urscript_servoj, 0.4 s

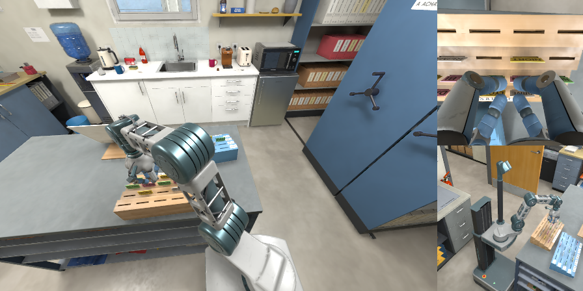R joints -50 0 15 97 1 68 2, 412 421 151, 1 0 -100, 67 74 0, 21, tips 0 -20 158, 20 0 157, 0 20 158, -20 0 157. Torso joints 588. Base. Camera 21 156 703, 71 -6 -70, -9 -100 0
servoj([-0.8796, 0.0025, 0.2598, 1.6856, 0.0128, 1.1935, 0.0342])
rq_move(222)
set_thumb([0.000, -0.020, 0.158])
set_index([0.020, 0.000, 0.157])
set_middle([0.000, 0.020, 0.158])
set_ring([-0.020, 0.000, 0.157])
set_torso([0.588])
set_base([0.000, 0.000, 0.0000])

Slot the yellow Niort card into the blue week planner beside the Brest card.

servoj([-0.9476, -0.0214, 0.2646, 1.7180, 0.0023, 1.1573, 0.1375])
set_base([0.000, 0.000, 0.0002])
